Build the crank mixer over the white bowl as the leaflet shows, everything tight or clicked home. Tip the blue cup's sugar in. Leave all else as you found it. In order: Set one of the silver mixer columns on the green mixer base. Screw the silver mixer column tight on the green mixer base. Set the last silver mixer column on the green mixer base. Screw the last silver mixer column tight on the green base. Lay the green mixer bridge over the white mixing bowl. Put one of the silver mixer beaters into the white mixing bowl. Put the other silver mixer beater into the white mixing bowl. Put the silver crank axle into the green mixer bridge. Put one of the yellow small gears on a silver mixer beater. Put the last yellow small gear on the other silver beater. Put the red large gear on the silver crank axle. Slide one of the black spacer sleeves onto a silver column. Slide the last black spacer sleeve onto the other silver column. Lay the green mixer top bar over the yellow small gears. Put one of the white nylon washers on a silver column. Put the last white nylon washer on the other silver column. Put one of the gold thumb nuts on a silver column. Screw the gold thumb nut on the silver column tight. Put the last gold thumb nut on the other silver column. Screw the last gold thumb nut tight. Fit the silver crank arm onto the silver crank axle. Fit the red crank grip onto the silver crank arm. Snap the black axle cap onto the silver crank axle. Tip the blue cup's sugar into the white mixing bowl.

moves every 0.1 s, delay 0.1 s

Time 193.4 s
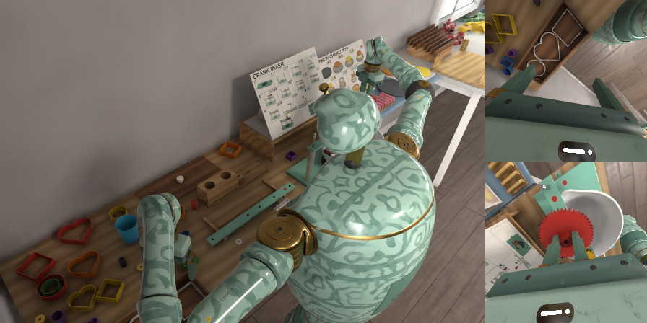C540 R628709600500600500547500412023e649663532 L456709389500600500596500471110e473669320

R500508499
R500519500
R500528500
R500532500
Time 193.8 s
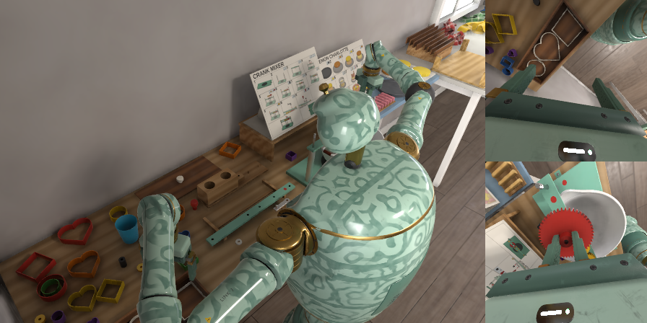C540 R628713600500600500547500412023e649665532 L456709389500600500596500471110e473669320

R500529500
R500522500
R500515500
R500510500
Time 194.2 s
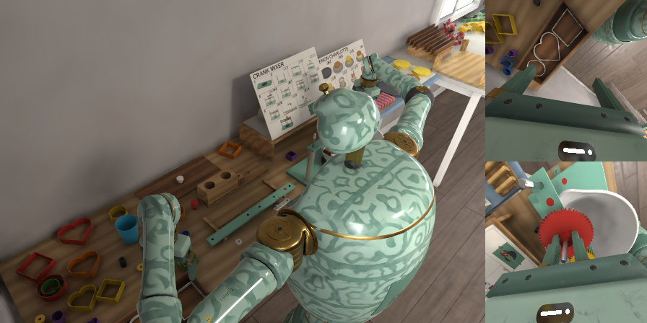C540 R628726600500600500547500412023e650669532 L456709389500600500596500471110e473669320

R500505500
hold
hold
R500500501 L495505505500502500493
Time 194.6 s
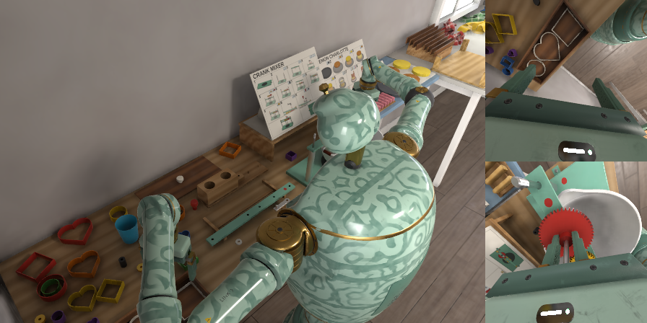C540 R628728600500600500547500412023e650669532 L456709389500600500596500471110e473669320

R500500501500500501519 L489511511500504500479
L482519518500505500500
R500498500 L477525522500507500483
R500491500 L472528525500509500500
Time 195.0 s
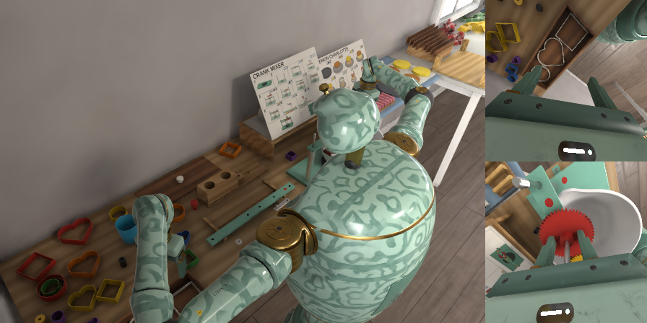C540 R628728600500600500547500412042e650669532 L450715395500600500594500465075e469670324

R501481499 L471529527500509501483
R501469499 L470531528501509501500
R500459498500499499500 L470531528501510501486
R499455494500497499500 L470531528501510501500
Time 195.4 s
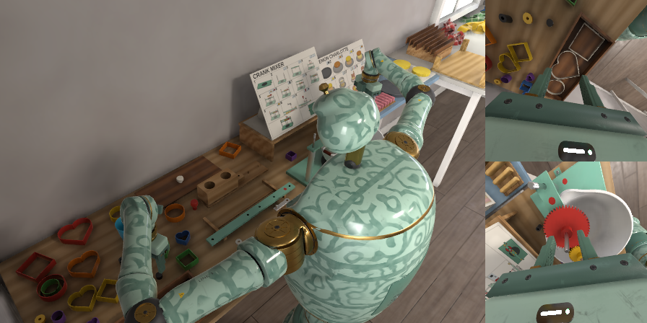C540 R628718600499600500547501412042e650667531 L437729406501600499588499452042e458673336

R497457488500492500500 L470531528501509501500
R493476472499482500500 L470531528500509501500
R489495457499473499500 L470531529500510501500e486513537
R487504450500468500500 L470531528501510501500e488512538
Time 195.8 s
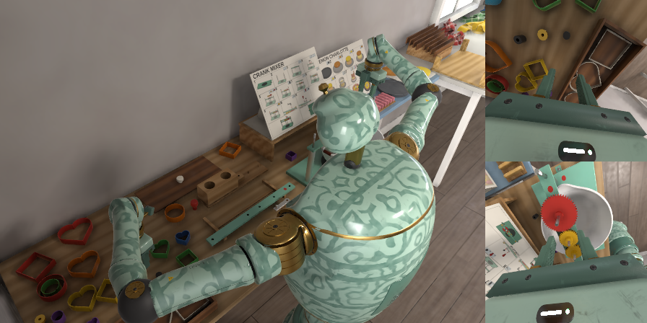C540 R626704594500600501559501419042e654664529 L425741417501600499581499442041e450680350

R486505449499467500500 L469530528501510501500
R486505449499467500500 L470530528501509501500
R486505449499467500500 L470530528501509501500
R486505449499467500500 L472528526500509501500
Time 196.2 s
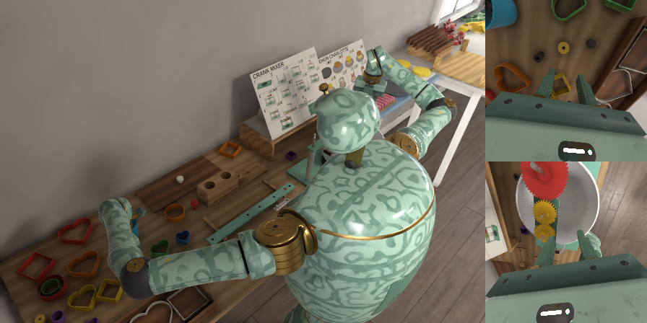C540 R620706570500600502593501462042e665673520 L410757431501600500571499429041e446686368

R486506449498467500500 L476524523500508501500
R487506449498467500500 L482517516501506501500
R487505450499468500500 L488511510
R488504453499470500500 L494505505500501501500
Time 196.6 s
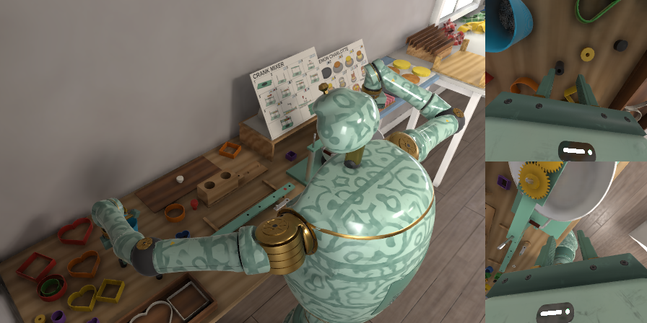C540 R614708548500600502599500511042e671678513 L400766440501600500563499422041e446692387

R490504459498474500500 L498501501500501501500
R492503470498481500500
R495502480499487500500
R498501489
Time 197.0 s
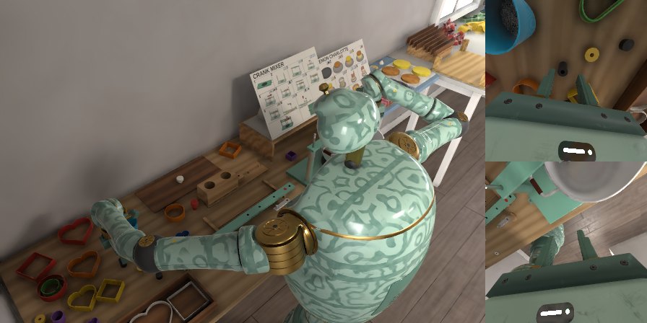C540 R610709533500600501590499544042e673679510 L399767441500600500562500421041e447693390

R500500496499498501500
hold
hold
hold
